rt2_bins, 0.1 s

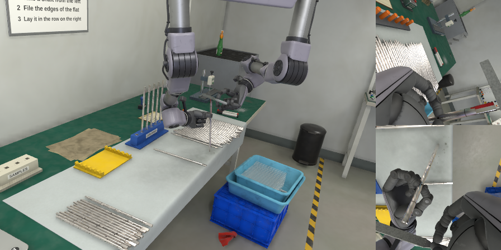R 215 -43 267, -22 98 1, -26 -5 -96, 0, tips 15 34 109, 21 52 110, 5 45 62, -12 43 55, -28 40 51. L 271 -56 183, -7 -100 6, -92 9 39, 0, tips 15 -37 108, 21 -53 109, 5 -45 63, -12 -43 56, -28 -40 51. Base. Camera -938 417 646, 89 -27 -38, -24 -96 11

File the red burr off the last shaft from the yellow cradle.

0 128 128 128 128 128 128 255 128 128 128 128 128 128 128 128 128 128 128 128 128 128 128 128 128 128 128 128 128 255 128 128 128 128 128 128 128 128 128 128 128 128 128 128 128 128 128 128
